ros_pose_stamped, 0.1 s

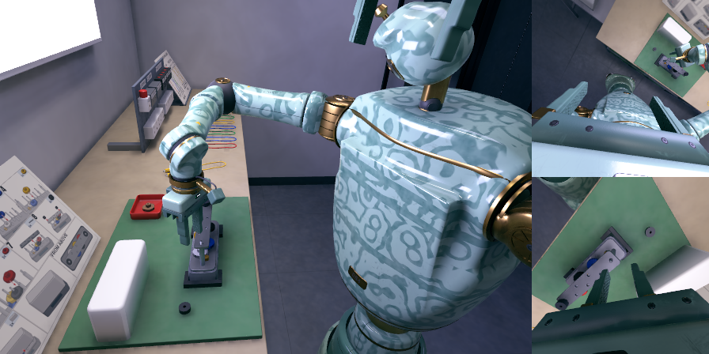R 466 -211 153, 0 0 -100, 76 65 0, 38. L 298 107 594, 17 0 -99, 0 -100 0, 110. Base. Camera 594 389 631, -40 -78 -48, -90 44 4
right_pose: {position: {x: 0.4662, y: -0.2110, z: 0.1531}, orientation: {x: 0.420, y: 0.907, z: 0.000, w: 0.001}}
right_gripper: {position: 0.0383}
left_pose: {position: {x: 0.2981, y: 0.1072, z: 0.5939}, orientation: {x: -0.996, y: -0.002, z: -0.087, w: 0.000}}
left_gripper: {position: 0.1100}
base: {forward: 0.0000, left: 0.0000, turn_left: 0.000}

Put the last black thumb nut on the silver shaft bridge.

right_pose: {position: {x: 0.4865, y: -0.1719, z: 0.1382}, orientation: {x: 0.225, y: 0.974, z: 0.004, w: 0.002}}
left_pose: {position: {x: 0.2979, y: 0.1071, z: 0.5940}, orientation: {x: -0.996, y: -0.002, z: -0.086, w: 0.000}}
